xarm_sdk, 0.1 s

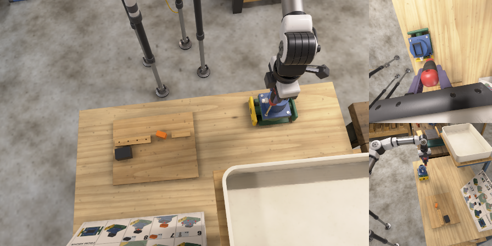R 843 73 240, 1 0 -100, 95 -31 1, 31. Base. Camera 1072 -254 995, -34 6 -94, 43 90 -9
arm.set_servo_cartesian([842.8, 73.0, 240.4, 179.6, -0.3, 71.7])
arm.set_gripper_position(242)
base.move(0.0, 0.0, 0.0)

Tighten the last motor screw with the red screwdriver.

arm.set_servo_cartesian([842.6, 74.5, 241.4, 179.2, 0.0, 102.7])
arm.set_gripper_position(167)
base.move(0.1, 0.0, 0.0)
